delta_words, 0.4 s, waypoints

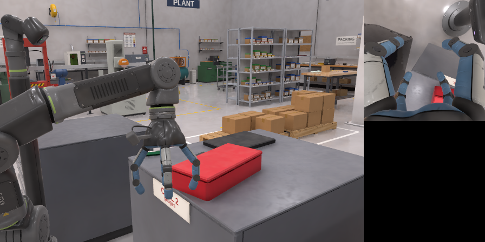R -39 297 630, 4 97 -23, -11 23 97, 106, tips 0 -64 147, 58 0 147, 0 57 147, -58 0 147. Camera 448, 0 23 97, 100 2 0

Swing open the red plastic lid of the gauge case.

R right 10 up 12 away 101 tipnear 12 ccw 17 close 19t500510500i485500499m500485499r515500499
